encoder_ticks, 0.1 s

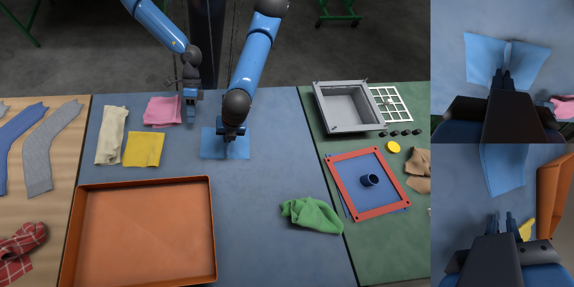R joints -53 -18 88 -45 -51 -13, 360 -48 41, 68 0 -73, 73 -1 68, 20. L joints -19 5 78 0 -84 19, 441 91 51, 0 0 -100, -1 -100 0, 6. Torso joints 840. Base. Camera 738 10 704, -39 5 -92, 0 100 6
1446,1848,3044,1534,1472,1902,20,1831,2108,2939,2048,1097,2262,6,840,0,0,2048

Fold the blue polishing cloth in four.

1446,1848,3044,1534,1472,1902,20,1831,2107,2946,2048,1091,2262,6,840,0,0,2048
